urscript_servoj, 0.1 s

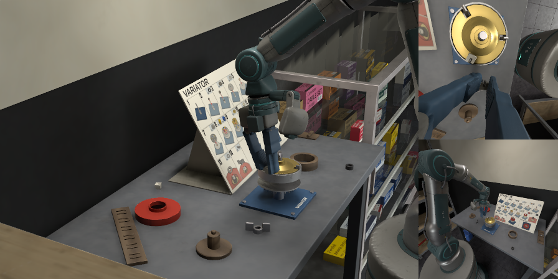R joints -17 12 118 3 61 -78, 397 127 129, -21 -1 -98, -98 -6 21, 14. Torso joints 92. Base. Camera -420 1112 719, 67 -64 -38, -70 -72 -1
servoj([-0.2988, 0.2143, 2.0640, 0.0598, 1.0643, -1.3646])
rq_move(214)
set_torso([0.092])
set_base([0.000, 0.000, 0.0000])

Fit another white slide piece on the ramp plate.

servoj([-0.2331, 0.1671, 2.1069, 0.1209, 1.0507, -1.1255])
rq_move(254)
set_base([0.000, 0.000, 0.0001])
